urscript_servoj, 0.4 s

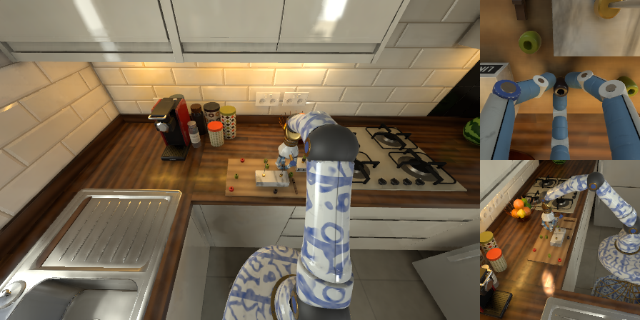R joints -7 37 -4 83 3 60 -66, 588 42 942, 0 0 -100, 36 93 -1, 14, tips 0 -14 147, 13 8 147, -13 7 146. Torso joints 521. Base. Camera 20 165 1546, 68 12 -72, 18 -98 0
servoj([-0.1291, 0.6531, -0.0710, 1.4513, 0.0457, 1.0425, -1.1567])
rq_move(230)
set_thumb([0.000, -0.014, 0.147])
set_index([0.013, 0.008, 0.147])
set_middle([-0.013, 0.007, 0.146])
set_torso([0.521])
set_base([0.000, 0.000, 0.0000])

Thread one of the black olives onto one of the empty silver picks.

servoj([-0.1405, 0.5383, -0.0755, 1.4398, 0.0378, 1.1681, -1.1134])
rq_move(255)
set_thumb([0.000, -0.011, 0.145])
set_index([0.009, 0.005, 0.144])
set_middle([-0.010, 0.005, 0.144])
